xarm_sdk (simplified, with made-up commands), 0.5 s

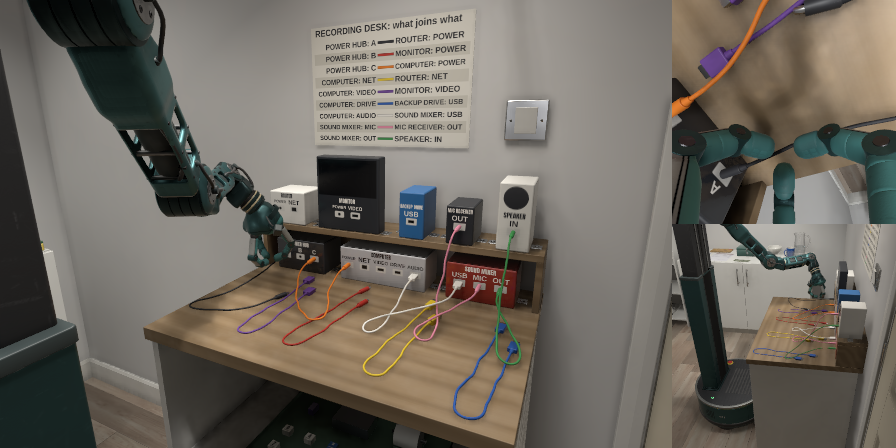R 584 174 52, 17 0 -98, -50 86 -9, 19, tips 0 -18 137, 16 9 137, -15 9 136. Base. Camera -258 -480 430, 85 46 -26, 47 -88 -2
arm.set_servo_cartesian([583.6, 174.3, 52.3, -174.8, 8.6, -149.2])
arm.set_gripper_position(112)
arm.move_thumb(0.0, -17.9, 136.8)
arm.move_index(15.9, 9.2, 136.6)
arm.move_middle(-15.5, 8.9, 136.1)
base.move(0.0, 0.0, 0.0)

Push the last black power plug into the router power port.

arm.set_servo_cartesian([539.3, 135.9, 67.6, -178.3, 3.3, -162.5])
arm.set_gripper_position(116)
arm.move_thumb(0.0, -18.5, 136.6)
arm.move_index(16.6, 9.2, 136.7)
arm.move_middle(-16.0, 8.8, 136.1)
base.move(0.2, 0.0, 0.0)
